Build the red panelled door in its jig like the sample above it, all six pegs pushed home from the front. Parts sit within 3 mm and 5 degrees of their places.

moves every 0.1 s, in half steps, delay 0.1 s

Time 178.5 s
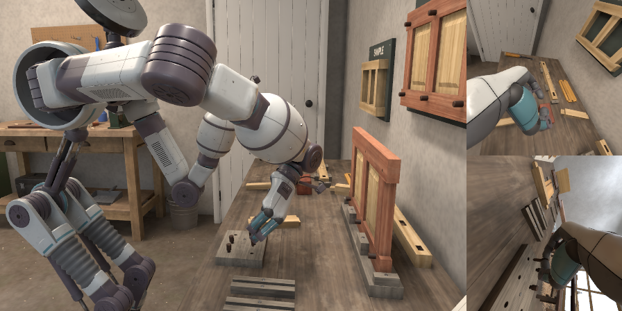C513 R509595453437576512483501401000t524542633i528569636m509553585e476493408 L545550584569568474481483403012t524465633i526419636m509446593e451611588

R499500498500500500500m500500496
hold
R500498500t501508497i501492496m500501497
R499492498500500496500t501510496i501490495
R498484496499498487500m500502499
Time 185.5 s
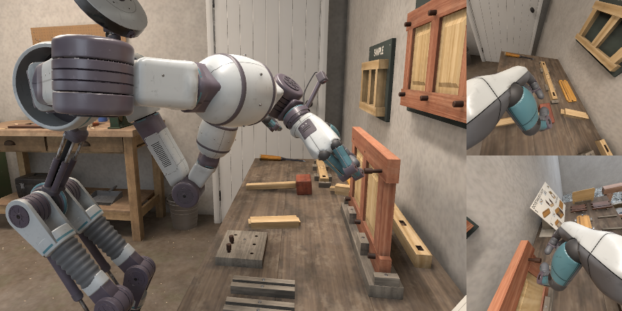C513 R567549429573568500483518403012t524535633i526581635m508554592e448498382 L545550583569568474481483403012t524465633i526419636m509446593e451611588

hold
R502500510m500500501
R503500523
R505502533
R508502534e522496517
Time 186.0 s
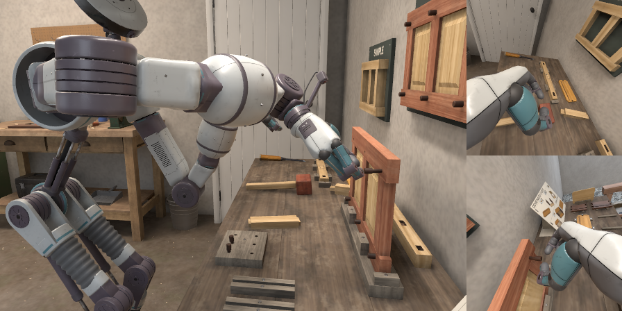C513 R567549432573568500483518403011t524535633i526581635m508554593e451498384 L545550583569568474481483403012t524465633i526419636m509446593e451611588

R512500523
R514498512
R514500503500500500500
R515496500
R514496498
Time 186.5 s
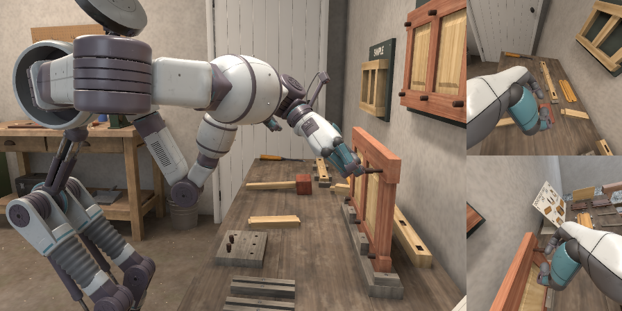C513 R570549436573568500483518403011t524536633i526581635m508554593e454498387 L545551583569568474481483403012t524465633i526419636m509446593e450611588

R513496499
R513496499
R513498499
R516500497
R520500496i500501501
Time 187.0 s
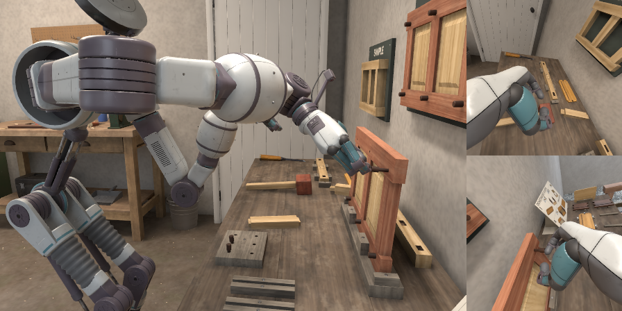C513 R573548436573568500483518403011t524536633i526580634m508554593e456498388 L545550584569568474481483403012t524465633i526419636m509446593e450611588

R522502495
R524504494e510492509
R524504496e510492509
R524504496i500502502
R521506498
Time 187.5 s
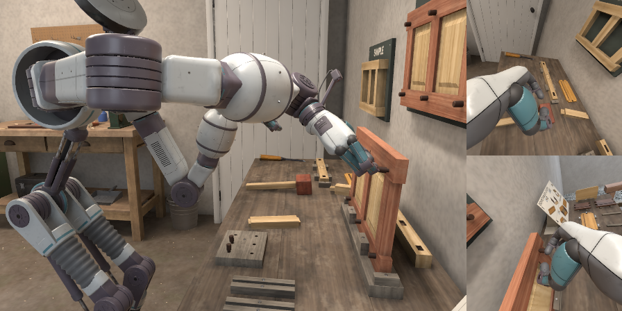C513 R577548435573568499483518403011t524536633i526580634m508554593e458497390 L545550584569568474481483403012t524465633i526419636m509446593e450611588

hold
R508504499i499502503
R499504498
R483504501
R468506503
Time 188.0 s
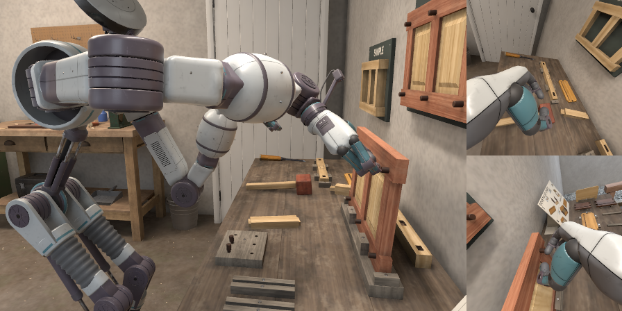C513 R577548435574568499482518403011t524536633i526581636m508554593e457498389 L545550584569568474481483403012t524465633i526419636m509446593e450611588

R461502506
R463498505i500499499e484494487
R477498503i500499498
hold
hold
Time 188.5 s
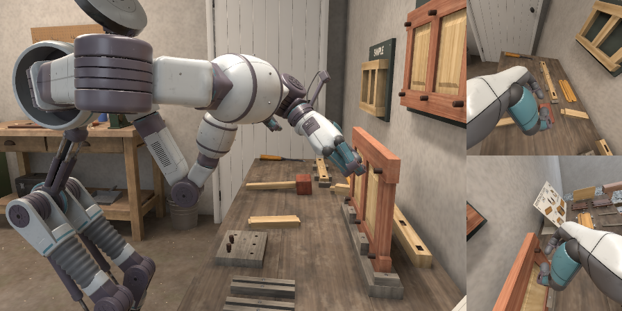C513 R570548437574568500483518403012t524535633i526581636m508554593e454497386 L545550583569568474481483403012t524465633i526419636m509446593e450611588

hold
hold
hold
hold
hold
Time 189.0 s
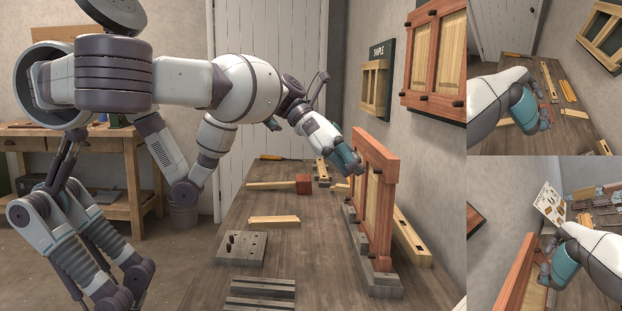C513 R570548437573568500483518403012t524535633i526581635m508554593e454497387 L545550583569568474481483403012t524465633i526419636m509446593e450611588

R490496502
R477494503501500502500
R460498508502500510500
R446506510506502519500
R441520514508504529500e493496494
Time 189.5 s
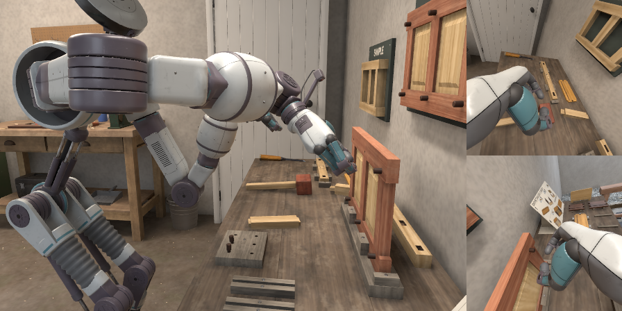C513 R564548438570571500482518403012t524535633i526581635m508554593e452497385 L545550583569568474481483403012t524465633i526419636m509446593e450611588

R439534515509504535500e500494500
R440544517510504539500e507498506
R440544517511502541500e507504506
R440544517512502543500e506506504
R439544515510504544500
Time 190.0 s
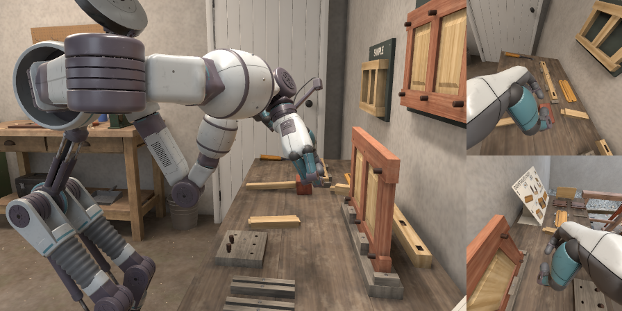C513 R546559442543590506473520406012t524535633i526581635m508554593e452497385 L545550583569568474481483403012t524465633i526419636m509446593e451611588

R439544515509504542500
R440548517511504541500e509510507
R440546517511504541500e509492507
R439544515511504541500e514474512
R441546514511504541500e518464516
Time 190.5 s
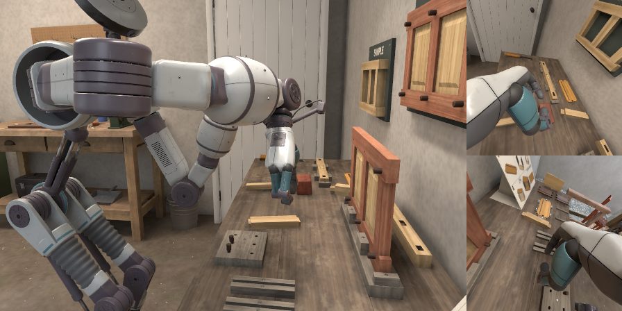C513 R531570446514598513464517408012t524535633i526581635m508554593e454499386 L545551583569568474481483403012t524465633i526419636m509446593e451611588

R441546514511504541500e519460518
R441548514512502543500e522466521
R441548514511502541500e526468526
R443548513510504539500e525482524
R445542513509504537500e521498519
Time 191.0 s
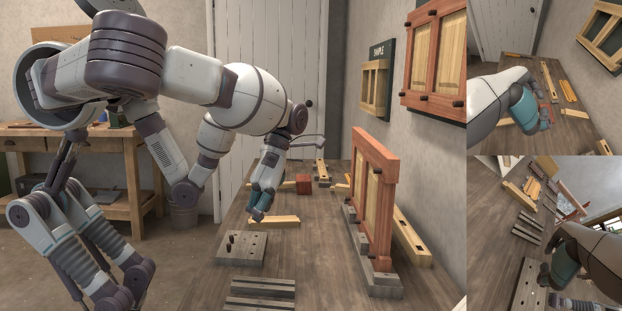C513 R513583451477595523456511411012t524535633i526581635m508554593e459489392 L545550583569568474481483403012t524465633i526419636m509446593e451611588

R445546513509504537500e525502522
R446544512509504537500e525506522
R448544511509504535500
R450540510509502531500
R460532508506502525500
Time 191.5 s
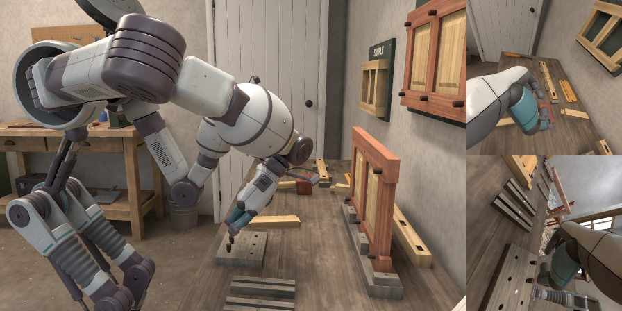C513 R499593454453583530451504413012t524535633i526581635m508554593e464491396 L545551584569568474481483403012t524465633i526419636m509446593e450611588

R475520506505502517500
R489510505
R496504502502500504500
hold
hold
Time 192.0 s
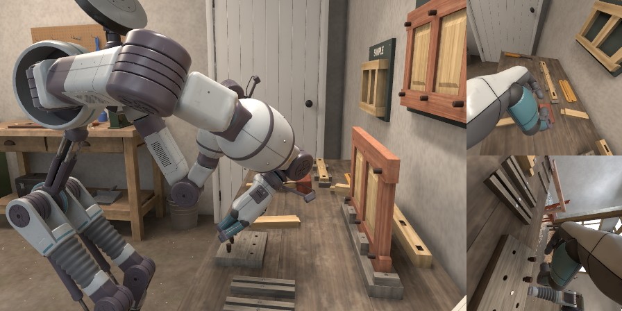C513 R494596455444576534450501413012t524535633i526581635m508554593e465497396 L545550584569568474481483403012t524465633i526419636m509446593e450611588

R500512500
R500524500499500498500
R500534500
R500534500t500501500i500498500
R499532498t501504500i501495500
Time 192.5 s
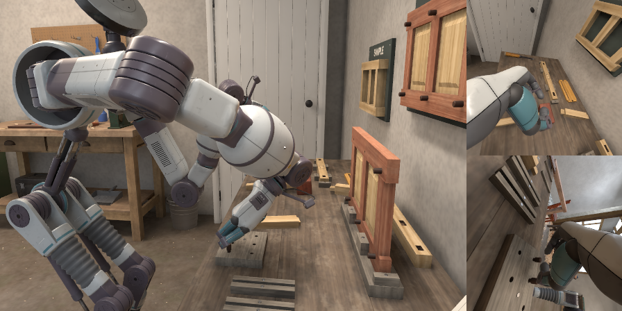C513 R494601455445576533450501413012t524535633i526581635m508554593e466499397 L545550583569568474481483403012t524465633i526419636m509446593e450611588

R499526498e507508506
R500516500t500504500i500495500
Ri500495500
Ri501495500
Rt500503500i501495500
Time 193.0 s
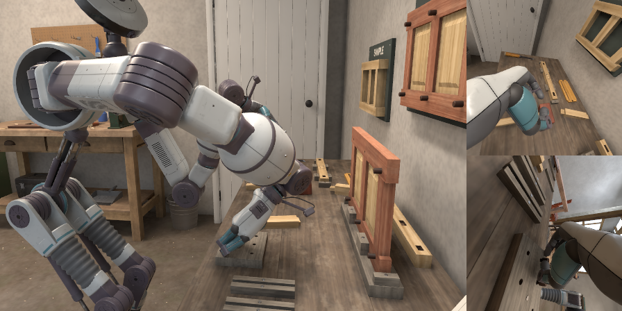C513 R494606455445576533450502413004t524540634i527574635m508554593e467502398 L545550583569568474481483403012t524465633i526419636m509446593e451611588

Rt500504500i500495500
Rt500504500i500495500
Rt500504500i500495500
R500498500t500501499i500498499
R500492500t501503497i501496497m500500497
